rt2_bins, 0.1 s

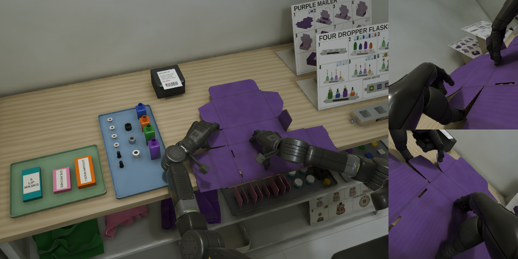R 617 22 823, 21 0 -98, 98 4 20, 96, tips 15 -13 123, 21 106 124, 4 107 125, -13 106 122, -28 104 102. L 729 157 844, 41 -58 -71, -40 58 -71, 34, tips 15 -13 124, 14 -80 126, 7 -44 74, -10 -40 66, -21 -39 60. Base. Camera -89 526 1838, 64 -23 -73, -32 -95 2

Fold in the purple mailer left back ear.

0 128 128 124 127 141 128 0 128 128 128 128 128 128 128 128 128 128 128 128 128 128 128 128 128 130 128 128 128 166 128 128 128 128 128 128 128 128 128 128 128 128 128 128 128 128 128 128
